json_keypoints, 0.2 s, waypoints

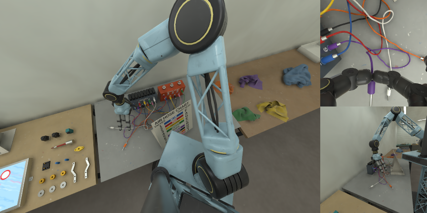R 189 566 136, -4 -6 -100, -95 -29 6, 0, tips 0 -15 158, 30 102 173, 0 8 160, -30 109 170. Camera -2 230 866, 42 18 -89, 40 -92 0
{"arm": {"points": [193.9, 573.2, 255.2, 198.5, 568.5, 135.0, 179.4, 562.6, 136.1], "thumb": [0.0, -14.9, 157.9], "index": [30.3, 101.7, 173.5], "middle": [0.0, 7.7, 160.3], "ring": [-30.3, 108.7, 169.9]}}

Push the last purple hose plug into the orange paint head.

{"arm": {"points": [220.1, 521.3, 274.4, 222.3, 510.9, 154.5, 203.2, 505.4, 156.3], "thumb": [0.0, -9.2, 154.7], "index": [30.3, 98.7, 174.4], "middle": [0.0, -2.2, 154.3], "ring": [-30.3, 107.7, 169.9]}}
